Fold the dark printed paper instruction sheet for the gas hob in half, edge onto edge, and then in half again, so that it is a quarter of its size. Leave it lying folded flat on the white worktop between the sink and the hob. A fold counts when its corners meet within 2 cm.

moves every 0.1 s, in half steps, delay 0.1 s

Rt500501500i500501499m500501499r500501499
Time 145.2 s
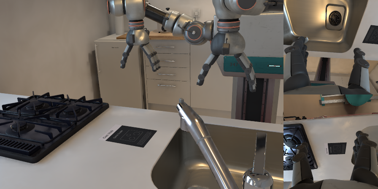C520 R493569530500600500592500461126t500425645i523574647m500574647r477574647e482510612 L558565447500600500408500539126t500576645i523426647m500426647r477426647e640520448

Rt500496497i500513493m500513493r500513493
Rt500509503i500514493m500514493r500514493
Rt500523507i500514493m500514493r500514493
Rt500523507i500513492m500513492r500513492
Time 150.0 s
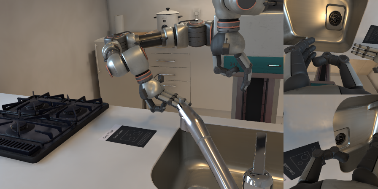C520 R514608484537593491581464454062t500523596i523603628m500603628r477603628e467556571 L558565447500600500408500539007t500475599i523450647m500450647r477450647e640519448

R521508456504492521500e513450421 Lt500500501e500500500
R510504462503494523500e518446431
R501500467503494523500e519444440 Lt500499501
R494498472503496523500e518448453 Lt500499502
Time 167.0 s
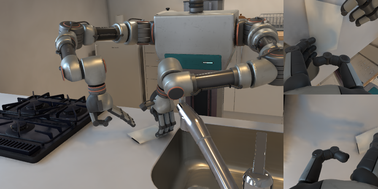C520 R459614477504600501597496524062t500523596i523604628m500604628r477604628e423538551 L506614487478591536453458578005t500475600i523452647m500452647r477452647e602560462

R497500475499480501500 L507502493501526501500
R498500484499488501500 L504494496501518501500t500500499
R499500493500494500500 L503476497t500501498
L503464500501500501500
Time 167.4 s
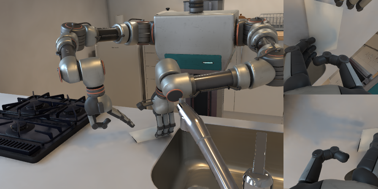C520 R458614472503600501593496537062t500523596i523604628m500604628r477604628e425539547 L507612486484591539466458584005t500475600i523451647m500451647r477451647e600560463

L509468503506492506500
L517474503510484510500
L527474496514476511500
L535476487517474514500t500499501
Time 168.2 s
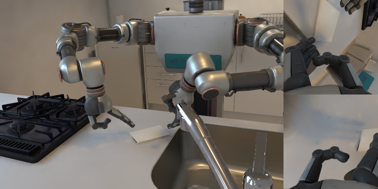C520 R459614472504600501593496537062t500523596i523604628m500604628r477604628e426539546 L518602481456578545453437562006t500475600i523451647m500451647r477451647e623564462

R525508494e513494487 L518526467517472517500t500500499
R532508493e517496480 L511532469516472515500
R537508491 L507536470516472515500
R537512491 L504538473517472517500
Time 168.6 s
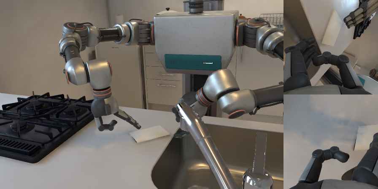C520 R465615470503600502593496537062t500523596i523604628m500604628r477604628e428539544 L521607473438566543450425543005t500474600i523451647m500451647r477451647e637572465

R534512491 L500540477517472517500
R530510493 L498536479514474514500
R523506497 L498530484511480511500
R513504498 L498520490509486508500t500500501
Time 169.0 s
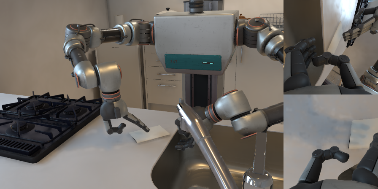C520 R472618469503600501593496537062t500523596i523604628m500604628r477604628e432540540 L521615468423553536453415524005t500474600i523451647m500451647r477451647e644582471

R504502499 L499510496
Lt500500502
R500500500
Lt500500499
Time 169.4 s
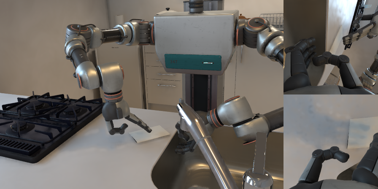C520 R473618468504600501593496537062t500523596i523604628m500604628r477604628e433540539 L520617467420550534454413520006t500475601i523451647m500451647r477451647e646586473

R499508501
R497524503 L499500501
R494532503
R496528501 L497500500
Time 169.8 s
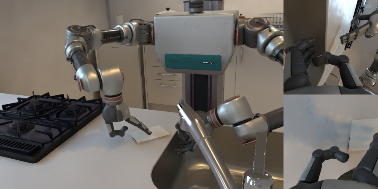C520 R473621469503600501593496537062t500523596i523604628m500604628r477604628e433542539 L520617467420550534454413520006t500475599i523451647m500451647r477451647e646586473

R499522501 L497500500
R500512500 L497500503t500500501
R501506501499504501500
R503506506500510503500 Lt500500502
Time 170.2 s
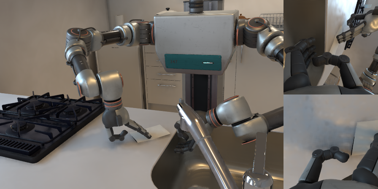C520 R473625469504600502593495537063t500523596i523604627m500604627r477604627e432544539 L520617468420550534454413520005t500474600i523451647m500451647r477451647e645586473

R504506510500518503500 L497500500
R507504515500528503500
R510504518499532504500 L497500500t500500499
R513504521499534504500 L496500501t500501498
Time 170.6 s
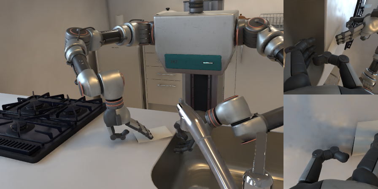C520 R474625472505600501598495521064t500523596i523605627m500605627r477605626e431544540 L519617468420550534454413520006t500475601i523451647m500451647r477451647e645586472

R516504521500536503500 L496502501
R516504521500536503500 L496502501
R519504521500534503500
R521504521500534503500e504480499 L497500500t500499500
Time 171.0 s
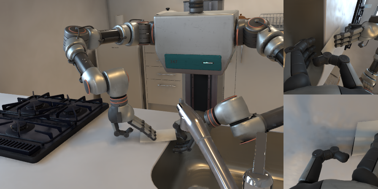C520 R477625476505600500600495495064t500523596i523605626m500605627r477605627e430542542 L518617468420550534454413520007t500475599i523451647m500451647r477451647e644586472

R523504520501534504500e506480497 L496500501
R526504520501534504500 L496500501t500499501
R524504518501532504500
R519504515501524504500 L497500500t500499502
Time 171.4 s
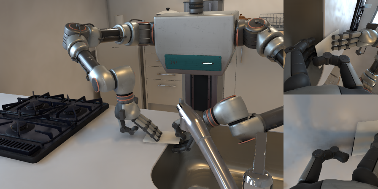C520 R483625481505600498595495470064t500523596i523605626m500605627r477605627e430539542 L518617469420550534454413520005t500474600i523451647m500451647r477451647e644586472

R513504510503516503500 L496492501
R506502503 L497478500t500500499
R501500501 L499468499t500501498
R500500500500500503500 L500466500
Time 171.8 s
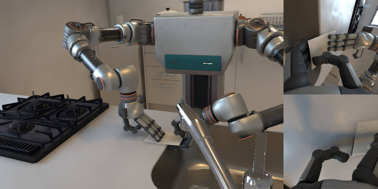C520 R485625482504600499592495461064t500523596i523605627m500605627r477605627e430538541 L517614469420550534454413520005t500474601i523451647m500451647r477451647e644585471

L494470503
L482478507
L470488513
L462492516t500500501
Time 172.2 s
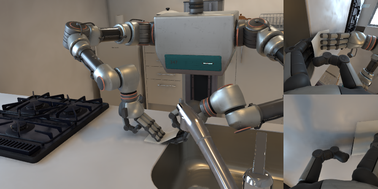C520 R485625482504600498592496461063t500523596i523604627m500604627r477604627e430538541 L514608470420550534454413520006t500475599i523451647m500451647r477451647e642582470

L462488516
L468474513t500499502
L473466510
L476470510
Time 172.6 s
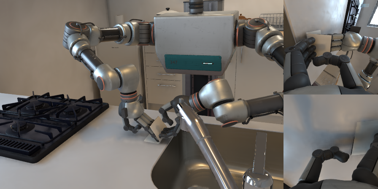C520 R485625482504600498592496461063t500523596i523604627m500604627r477604627e430538541 L507603473421550534454413520006t500475600i523451647m500451647r477451647e636581467

L482476507t500500499
L490484504t500501498
R496500501 L494492503
R487492504 L489496506
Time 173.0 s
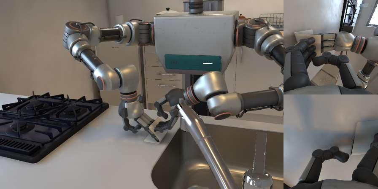C520 R485625482504600498592496461063t500523596i523604627m500604627r477604627e430538541 L503599475421550534454413520006t500475600i523451647m500451647r477451647e632578466

R470488513 L482510507499500499500
R445488525 L480534509497500494500
R432490529 L479542510496500490500t500500501e476494496
R437492527 L476528510494500489500e467478490
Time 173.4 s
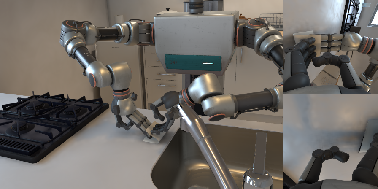C520 R476622486503600498592496461062t500523596i523604628m500604628r477604628e426537547 L500604476422553534451415521006t500475599i523451647m500451647r477451647e628578465

R452492520 L479516507494500489500t500499502e470474490
R470490513 L494518503496498487500e482480493
R487488504 L504520499496500490500
R501488499 Lt500500499
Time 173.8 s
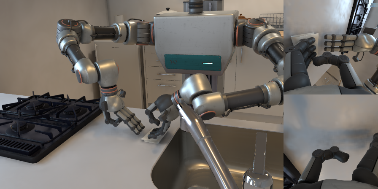C520 R467620490503600498592496461062t500523596i523604628m500604628r477604628e420536556 L497608478427561531444421524006t500475601i523451647m500451647r477451647e623574464

R513490493 Lt500501498
R524496490
R528502488
R528508488
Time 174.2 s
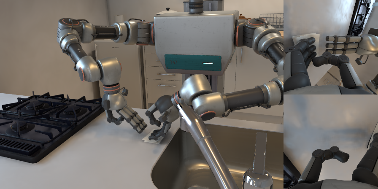C520 R470619489503600498592496461062t500523596i523604628m500604628r477604628e421535554 L497609477428562531444421525006t500475599i523451647m500451647r477451647e622573464

R520508491
Lt500500501
R501500499 Lt500499501
R500500500 Lt500499502
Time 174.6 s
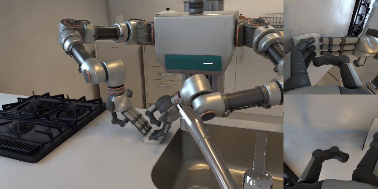C520 R474620487503600499592497461062t500523596i523604628m500604628r477604628e423536550 L497609477428562531444421525006t500475600i523451647m500451647r477451647e622573464

Lt500499502
R501506499
R506520497 Lt500500499
R506526497 Lt500501498
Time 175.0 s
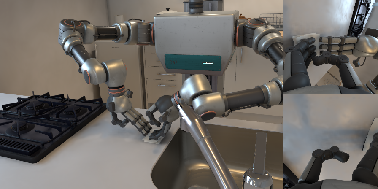C520 R474621487503600498592496461062t500523596i523604628m500604628r477604628e423536550 L497609477428562531444421525006t500474601i523451647m500451647r477451647e622573464

R504522499
R500514500 L499496501499500493500
L493486504491500480500
L493480501488500475500
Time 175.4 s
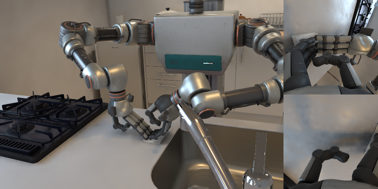C520 R475625487504600498592496461063t500523596i523604627m500605627r477604627e424538549 L497608477430565530440424526006t500475599i523451647m500451647r477451647e622572463

R500504500 L504482496491500480500
L524486490496500490500t500499501
L542496483
L545510480t500499502
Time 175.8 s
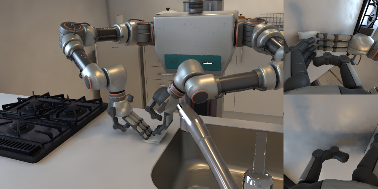C520 R475625487504600498592495461064t500523596i523605627m500605627r477605627e424539549 L500605476438574526432433529006t500475600i523451647m500451647r477451647e618561461

L534526486
L510528496t500500499
L480516506t500501498
L475504509497500494500
